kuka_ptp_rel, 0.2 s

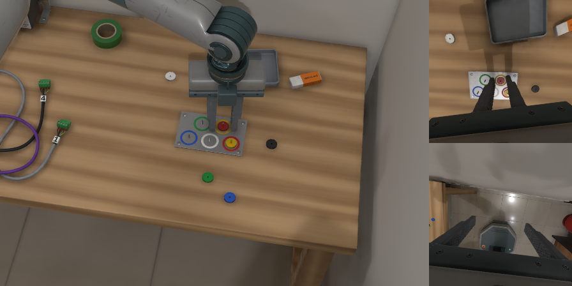R joints 113 5 -92 69 -69 98 -114, 634 53 295, 0 0 -100, 0 -100 0, 128. L joints 113 87 -123 103 89 -80 116, 455 607 15, 0 0 -100, 98 17 0, 29. Torso joints 619. Camera 516 -110 1152, -5 51 -86, 99 15 3

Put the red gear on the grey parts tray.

L: PTP_REL {A1 0.08, A2 0.33, A3 0.11, A4 0.30, A5 -0.21, A6 0.16, A7 0.06}
L: GRIP(15.1)
